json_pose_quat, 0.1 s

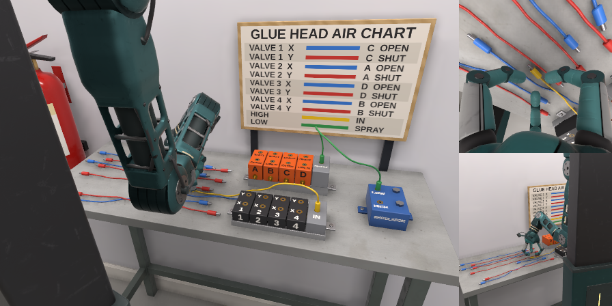R 351 162 30, 6 2 -100, 42 -91 1, 36, tips 0 -26 137, 22 13 136, -23 13 136. Base. Camera -194 -362 534, 72 50 -48, 54 -84 -5
{"arm": {"position": [0.351, 0.162, 0.030], "rotation": [0.003, -0.976, -0.216, -0.030], "gripper": 0.036, "thumb": [0.000, -0.026, 0.137], "index": [0.022, 0.013, 0.136], "middle": [-0.023, 0.013, 0.136]}, "base": [0.000, 0.000, 0.000]}

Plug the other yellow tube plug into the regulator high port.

{"arm": {"position": [0.350, 0.162, 0.020], "rotation": [0.002, -0.979, -0.203, -0.025], "gripper": 0.027, "thumb": [0.000, -0.020, 0.137], "index": [0.018, 0.011, 0.136], "middle": [-0.019, 0.011, 0.136]}}
